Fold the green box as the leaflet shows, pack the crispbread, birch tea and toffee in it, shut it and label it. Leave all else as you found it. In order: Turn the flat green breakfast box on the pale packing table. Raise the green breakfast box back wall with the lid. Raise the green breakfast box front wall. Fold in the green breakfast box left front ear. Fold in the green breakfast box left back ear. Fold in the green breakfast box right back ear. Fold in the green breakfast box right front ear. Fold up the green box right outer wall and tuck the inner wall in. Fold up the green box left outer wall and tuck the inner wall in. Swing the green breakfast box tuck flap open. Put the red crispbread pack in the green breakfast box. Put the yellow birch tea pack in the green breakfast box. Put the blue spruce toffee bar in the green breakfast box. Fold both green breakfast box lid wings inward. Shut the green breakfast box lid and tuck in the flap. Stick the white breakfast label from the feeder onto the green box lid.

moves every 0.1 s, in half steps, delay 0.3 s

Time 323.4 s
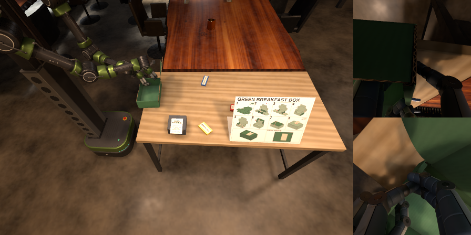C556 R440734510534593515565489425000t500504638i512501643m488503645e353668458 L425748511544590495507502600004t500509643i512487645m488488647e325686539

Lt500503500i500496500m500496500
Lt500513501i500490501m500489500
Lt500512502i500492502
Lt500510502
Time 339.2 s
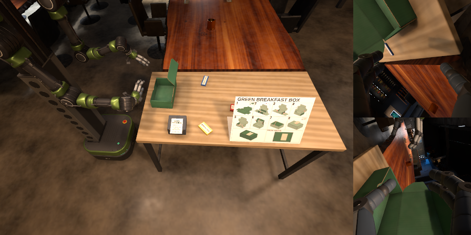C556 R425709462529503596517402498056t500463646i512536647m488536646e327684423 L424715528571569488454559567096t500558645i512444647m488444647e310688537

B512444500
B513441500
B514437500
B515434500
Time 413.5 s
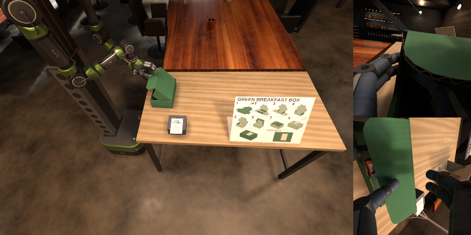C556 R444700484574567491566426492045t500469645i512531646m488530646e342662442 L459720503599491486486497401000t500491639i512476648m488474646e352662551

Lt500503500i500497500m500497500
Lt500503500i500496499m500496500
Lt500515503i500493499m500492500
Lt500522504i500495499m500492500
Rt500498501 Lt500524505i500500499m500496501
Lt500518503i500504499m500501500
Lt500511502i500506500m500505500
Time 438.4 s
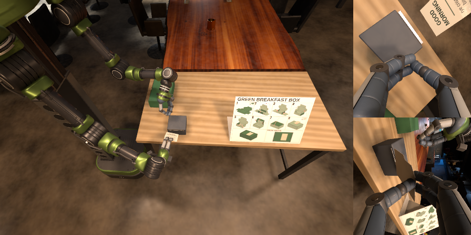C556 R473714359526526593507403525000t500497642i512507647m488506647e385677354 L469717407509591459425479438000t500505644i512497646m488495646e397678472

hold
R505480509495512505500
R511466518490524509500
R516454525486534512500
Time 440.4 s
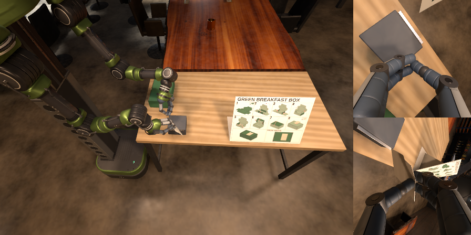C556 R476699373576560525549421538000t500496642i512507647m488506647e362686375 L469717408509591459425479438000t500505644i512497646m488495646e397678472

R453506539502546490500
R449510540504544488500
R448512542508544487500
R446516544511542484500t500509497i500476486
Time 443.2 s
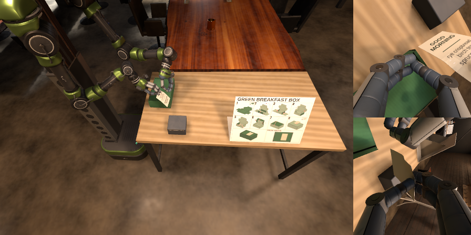C556 R454704444584545471545411492000t500496643i512507647m488506647e339687425 L470717461509591459425479437000t500505644i512497646m488495646e397678525

Rt500510496i500475484m500477485 B497534501
B498524500
B499513500
hold
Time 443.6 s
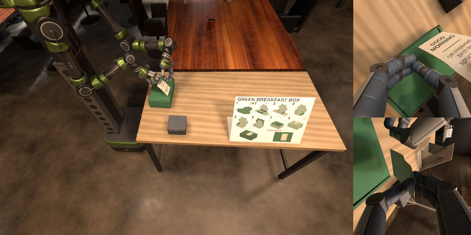C556 R455704470584545471545411493000t500496643i512507647m488506647e339687451 L470716487509590458425478438000t500505644i512497646m488495646e398678551

hold
hold
hold
hold
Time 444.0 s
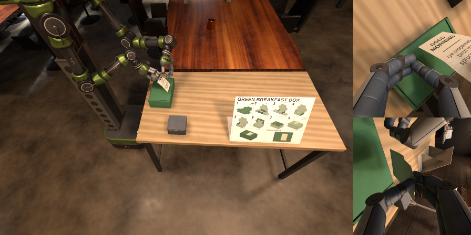C556 R455704475584545471545411492000t500496643i512507647m488506647e339687455 L470717492509590458425478437000t500505644i512497646m488495646e398678555

hold
R499522508 L506512487
R498544510 L515522472
R494556511 L515522470
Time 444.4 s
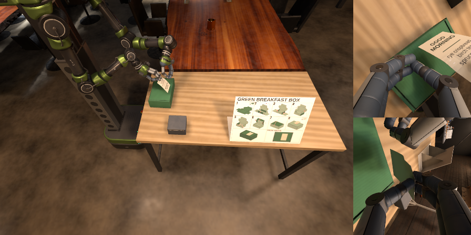C556 R455704474584545471545411492000t500496643i512507647m488506647e340687455 L470717491509591459425479437000t500505644i512497646m488495646e398678555

R487552508
R481544507
R475536506
R473530506498500498500t500512495i500475484
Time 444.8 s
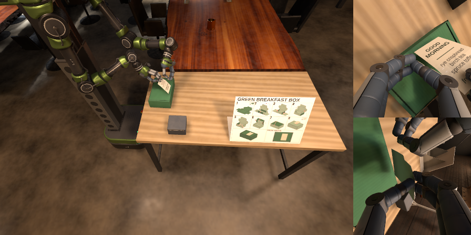C556 R455710475584545471545411492000t500496643i512507647m488506647e339687454 L472719488509591459425479437000t500505644i512497646m488495646e400676553

R471528505i500476484m500478486
R473530504t500513495
R475530504
R475532504
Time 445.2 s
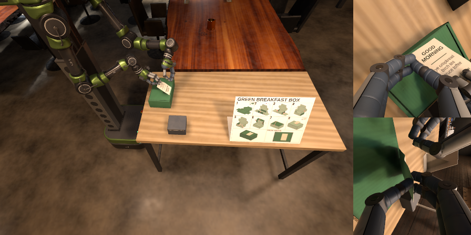C556 R451717476584545471545411492000t500494643i512506646m488505646e336686452 L472720487509591459425479437000t500505644i512497646m488495646e400676553

R477532504
R486522502
hold
hold
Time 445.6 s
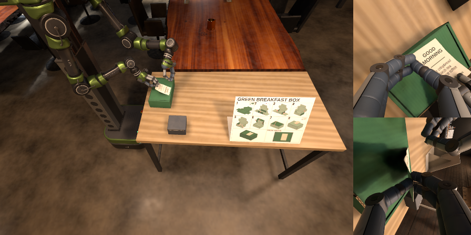C556 R447723477585544471544411493000t500494644i512505646m488505646e332685449 L473720487509591459425479437000t500505644i512497646m488495646e400676553

hold
R498500502
hold
R494494501500498500500t500515493i500478486m500480488
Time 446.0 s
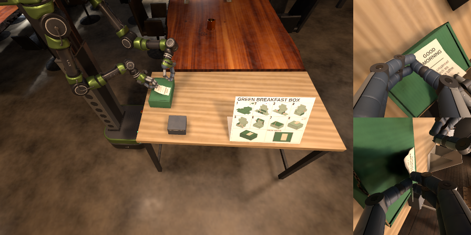C556 R446725477585544471544411493000t500493644i512504645m488504645e331685449 L472720487509591459425479437000t500505644i512497646m488495646e400676553

R489486502500494500500
R488488502500492500500
R491500503500490500500
R496508501
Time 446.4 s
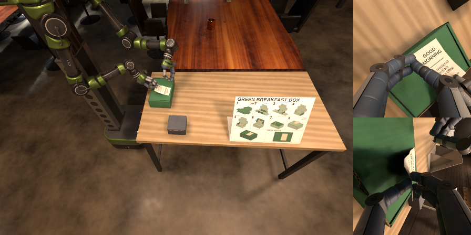C556 R445725477585544471544411493000t500493645i512504645m488504645e331685448 L472720487509591459425479437000t500505644i512497646m488495646e400676553

R498508502
hold
hold
hold
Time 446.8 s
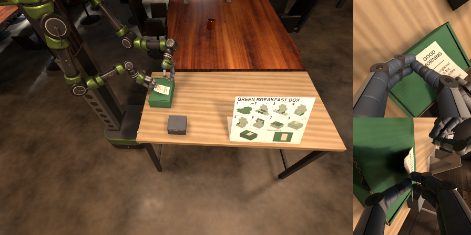C556 R444725477586545475545411495000t500493645i512504645m488504645e329684447 L472720487509591459425479437000t500505644i512497646m488495646e400676553

hold
hold
R498500500t500516492i500479487
L498498500
hold
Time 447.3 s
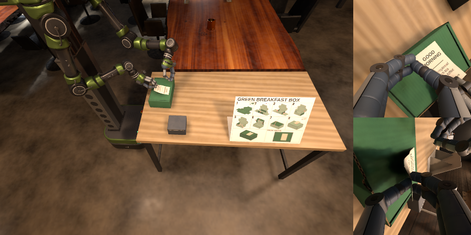C556 R444725477586545476545411495000t500493645i512504645m488504645e329684447 L472720487509591459425479437000t500505644i512497646m488495646e400676553

R498498500
hold
R498498500
hold
L496500497
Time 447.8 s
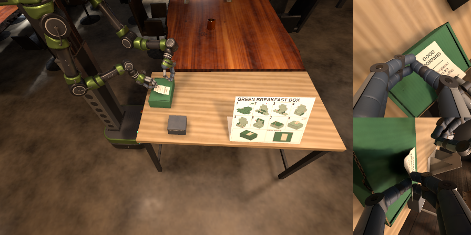C556 R444725477586545476545411495000t500493644i512504645m488504645e329684447 L472720487509591459425479437000t500505644i512497646m488495646e400676552

L485504479
L475510457
L465514441
L462516437
L467522444
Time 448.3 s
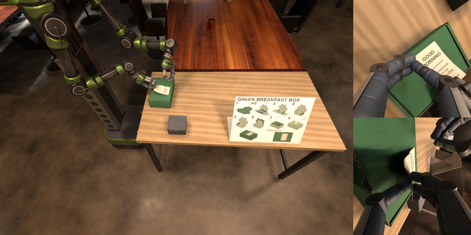C556 R444725477586545475545411495000t500493644i512504645m488504645e329684447 L471720485509591459425479437000t500505644i512497646m488495646e400676552

L475530455
L484534473
L490534486
L494532497
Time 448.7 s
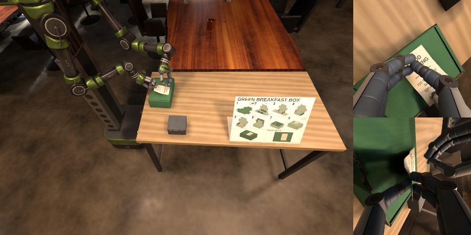C556 R444725477586545475545411495000t500493644i512504645m488504645e329684447 L466724475509591459425479437000t500505644i512497646m488495646e397677548

L495530503
L497528506
Rt500517492i500480488m500481489 L497526506
L495522505
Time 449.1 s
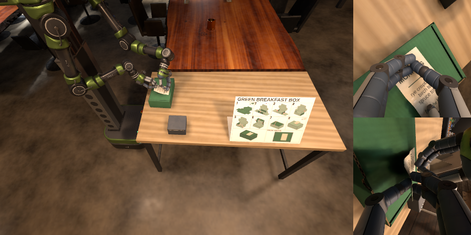C556 R444725477586545476545411495000t500493644i512504645m488504645e329684447 L465730472509591459425479437000t500505644i512497646m488495646e397676548

hold
hold
hold
Rt500509496i500490495m500490495
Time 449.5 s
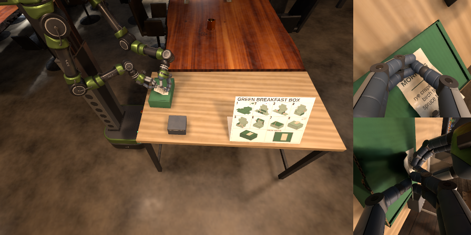C556 R444725477586544475545411495000t500493644i512504645m488504645e329684447 L465732473509590458425479437000t500506644i512497646m488499643e398676548

Rt500499500i500499500m500499500
Rt500498500i500501500m500501500 Lm500496503
Rt500497500i500503500m500503500 Lt500499500m500495503
Rt500497500i500504500m500504500
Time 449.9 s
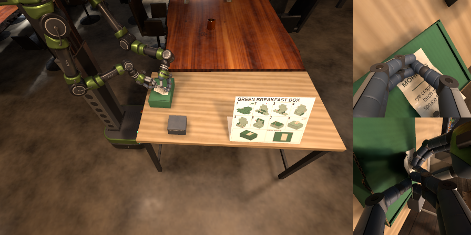C556 R444725477586544475545411495000t500493644i512504645m488505646e329684447 L465732473509590458425479437000t500506644i512497646m488500643e398676548

Rt500491500i500509500m500509500
Rt500489501i500509501m500509501 Lt500499499
Rt500490501i500507501m500507501
Rt500493501i500504501
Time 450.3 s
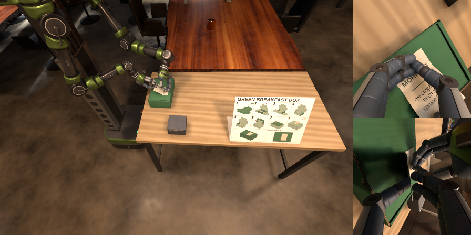C556 R444725477586545475545411495000t500490644i512507645m488507646e329684447 L465732473509590458425479437000t500507645i512497646m488500643e398676548

Rm500502500
Ri500502500m500502500 Lt500499500
hold
Rt500501500
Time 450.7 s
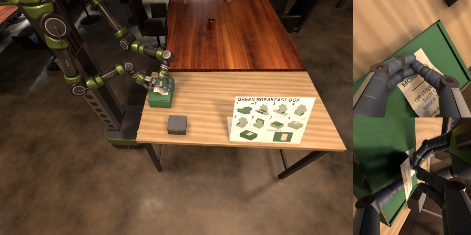C556 R444725477586545476545411495021t500478645i512516646m488516647e329684447 L465732473509590458425479437000t500507644i512498646m488500642e398676548

hold
Rt500502500
Lt500499500
R496500501t500502500
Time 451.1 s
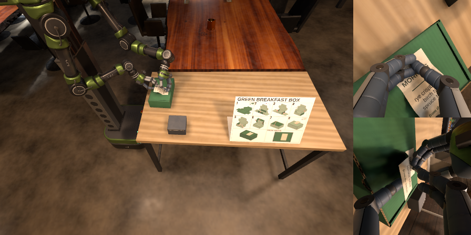C556 R444725477586545475545411495023t500478646i512517646m488518647e329684447 L465732473509590458425479437000t500507644i512498646m488500642e398676548

R489500502 Lm500494503
R484498501t500502500
R479498503 Lt500500499
R479498503 Lm500494504
